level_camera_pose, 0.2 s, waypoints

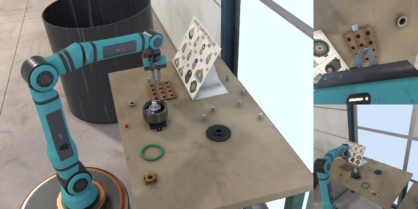R -94 956 1537, 0 100 1, -99 0 -13, 14. Base. Camera 1063, -6 59 81, 100 10 0
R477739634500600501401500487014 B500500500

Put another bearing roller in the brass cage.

R473733618500600500401500485000
